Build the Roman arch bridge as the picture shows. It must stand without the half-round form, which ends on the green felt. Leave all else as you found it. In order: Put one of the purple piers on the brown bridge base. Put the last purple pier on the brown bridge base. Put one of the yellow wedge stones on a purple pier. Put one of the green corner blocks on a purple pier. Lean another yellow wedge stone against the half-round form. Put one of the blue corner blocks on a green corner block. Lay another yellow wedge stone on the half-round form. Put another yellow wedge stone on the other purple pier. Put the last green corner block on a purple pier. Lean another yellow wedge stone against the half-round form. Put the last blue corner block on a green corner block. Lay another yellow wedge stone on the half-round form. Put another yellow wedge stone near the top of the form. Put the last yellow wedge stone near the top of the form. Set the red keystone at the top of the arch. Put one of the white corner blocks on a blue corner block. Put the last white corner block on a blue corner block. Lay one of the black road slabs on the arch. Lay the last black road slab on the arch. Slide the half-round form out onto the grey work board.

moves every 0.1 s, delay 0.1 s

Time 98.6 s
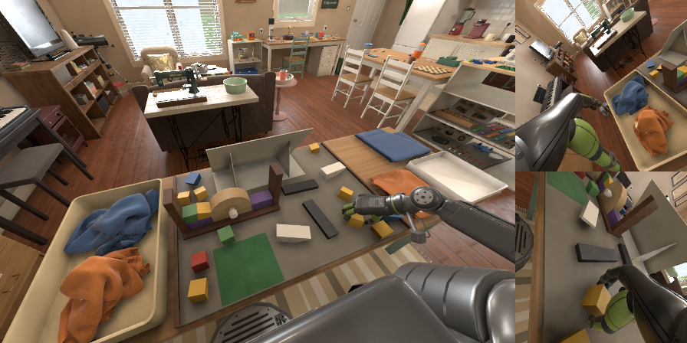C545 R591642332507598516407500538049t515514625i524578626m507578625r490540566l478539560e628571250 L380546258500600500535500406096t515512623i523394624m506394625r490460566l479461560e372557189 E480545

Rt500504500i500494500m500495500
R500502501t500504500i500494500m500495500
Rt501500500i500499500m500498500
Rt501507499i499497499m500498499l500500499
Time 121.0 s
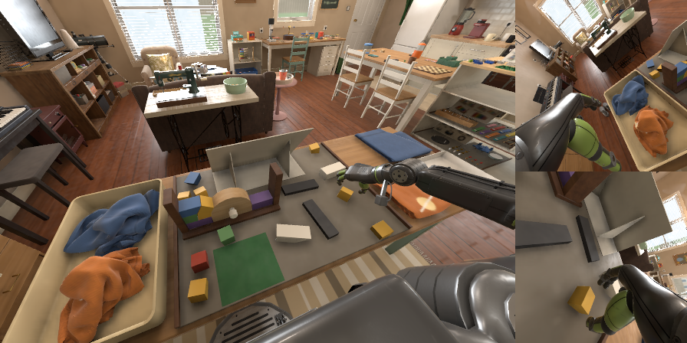C545 R592630361523594526424500565062t515508625i524585626m507586626r490540566l479539559e628560270 L380546258500600500535500406096t515512623i523394624m506394625r490460566l479461560e372557189 E480545

hold
hold
hold
R499505501
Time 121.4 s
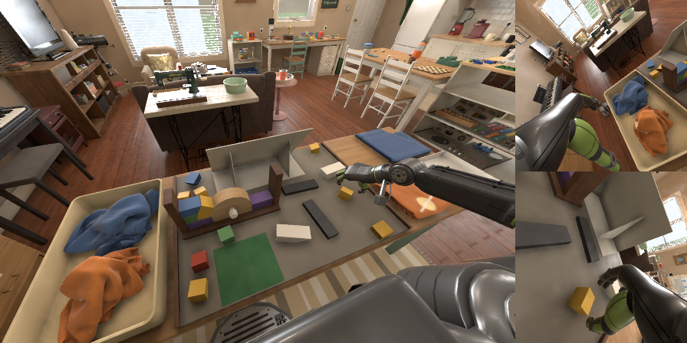C545 R592630362523594526424500565062t515508625i524585626m507586626r490540566l479539559e628560270 L380546258500600500535500406096t515512623i523394624m506394625r490460566l479461560e372557189 E480545

R499510501
R500516500
R500520499
R500520500e499493510
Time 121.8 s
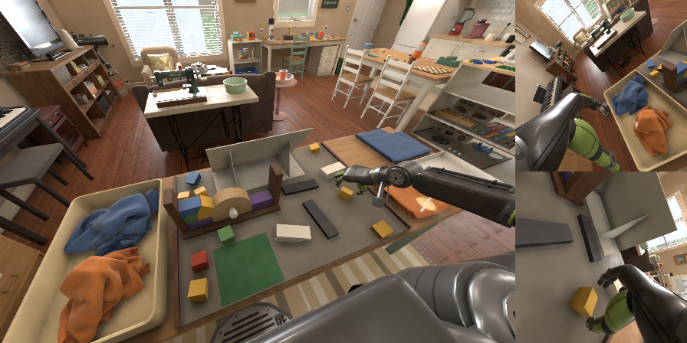C545 R592634362523594526424500565062t515508625i524585626m507586626r490540566l479539559e627560272 L380546258500600500535500406096t515512623i523394624m506394625r490460566l479461560e372557189 E480545

R500518500t500505500i500496500m500495500
R499513500
R500507501i500496500m500494500
R500504500t500504500i500495500m500494500
